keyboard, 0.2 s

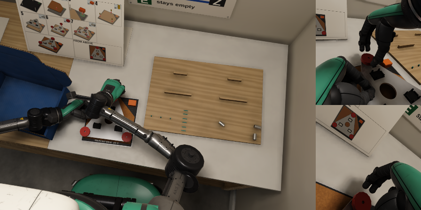R -182 1087 387, 1 100 0, 28 0 96, 41, tips 15 18 125, 24 75 126, 6 75 126, -10 42 63, -22 40 57. L -241 1103 308, 74 61 -28, -36 1 -93, 0, tips 16 -50 122, 17 -56 127, 6 -45 63, -10 -43 56, -22 -42 51. Base. Camera 1146, 0 95 31, 100 0 0

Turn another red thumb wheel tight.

R> r1 s1 q24 x1 little 0 0 1
